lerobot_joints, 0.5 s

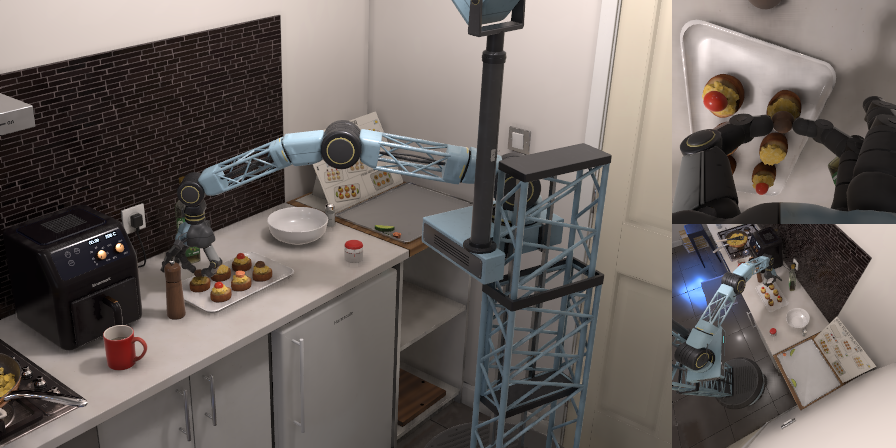R joints -57 74 0 41 0 65 24, 567 781 62, 0 0 -100, 84 54 1, 24, tips 0 -26 158, 30 108 169, 0 21 160, -30 108 170. Torso joints 654. Camera -1778 1578 1354, 80 -43 -42, -48 -88 0
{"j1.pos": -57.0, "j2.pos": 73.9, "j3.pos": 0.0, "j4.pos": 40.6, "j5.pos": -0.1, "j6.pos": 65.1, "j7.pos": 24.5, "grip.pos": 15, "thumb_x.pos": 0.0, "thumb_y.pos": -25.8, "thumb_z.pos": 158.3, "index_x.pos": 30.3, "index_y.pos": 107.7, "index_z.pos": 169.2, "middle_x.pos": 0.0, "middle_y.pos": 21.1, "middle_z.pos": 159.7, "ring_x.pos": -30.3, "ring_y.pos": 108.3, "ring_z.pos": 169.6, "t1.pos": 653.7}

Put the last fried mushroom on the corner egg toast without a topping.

{"j1.pos": -57.0, "j2.pos": 74.5, "j3.pos": 0.0, "j4.pos": 40.3, "j5.pos": -0.1, "j6.pos": 64.8, "j7.pos": 24.5, "grip.pos": 6, "thumb_x.pos": 0.0, "thumb_y.pos": -22.7, "thumb_z.pos": 157.1, "index_x.pos": 30.3, "index_y.pos": 107.8, "index_z.pos": 169.1, "middle_x.pos": 0.0, "middle_y.pos": 16.5, "middle_z.pos": 157.3, "ring_x.pos": -30.3, "ring_y.pos": 108.1, "ring_z.pos": 169.3, "t1.pos": 653.8}
